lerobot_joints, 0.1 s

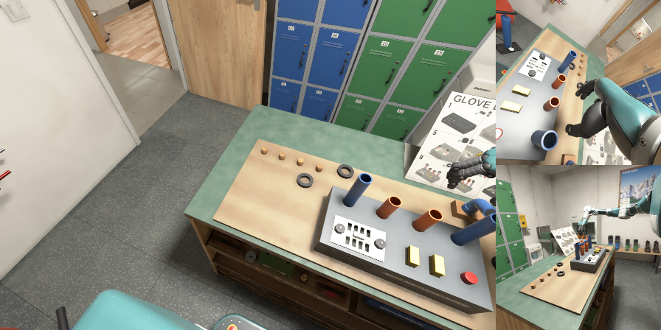R joints 70 61 -62 73 112 -84 -69, 559 -329 237, 0 0 -100, 21 98 0, 65, tips 15 7 124, 23 87 125, 7 87 125, -10 40 65, -22 40 59. Torso joints 809. Base. Camera 122 24 663, 56 25 -79, 40 -92 0
{"j1.pos": 70.3, "j2.pos": 61.2, "j3.pos": -61.6, "j4.pos": 72.5, "j5.pos": 111.8, "j6.pos": -83.9, "j7.pos": -69.0, "grip.pos": 68, "thumb_x.pos": 14.8, "thumb_y.pos": 6.9, "thumb_z.pos": 124.2, "index_x.pos": 23.3, "index_y.pos": 86.9, "index_z.pos": 125.4, "middle_x.pos": 6.7, "middle_y.pos": 86.8, "middle_z.pos": 125.4, "ring_x.pos": -10.0, "ring_y.pos": 40.0, "ring_z.pos": 65.1, "little_x.pos": -21.8, "little_y.pos": 39.7, "little_z.pos": 58.8, "t1.pos": 808.8, "forward.pos": 0.0, "left.pos": 0.0, "turn_left.pos": 0.0}

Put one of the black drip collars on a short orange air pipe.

{"j1.pos": 67.4, "j2.pos": 57.8, "j3.pos": -62.7, "j4.pos": 76.1, "j5.pos": 106.7, "j6.pos": -72.6, "j7.pos": -57.0, "grip.pos": 70, "thumb_x.pos": 14.9, "thumb_y.pos": 5.3, "thumb_z.pos": 124.2, "index_x.pos": 23.2, "index_y.pos": 87.9, "index_z.pos": 125.3, "middle_x.pos": 6.7, "middle_y.pos": 87.9, "middle_z.pos": 125.4, "ring_x.pos": -10.1, "ring_y.pos": 40.0, "ring_z.pos": 66.0, "little_x.pos": -21.7, "little_y.pos": 39.6, "little_z.pos": 59.2, "t1.pos": 808.8, "forward.pos": 0.0, "left.pos": 0.0, "turn_left.pos": 0.0}
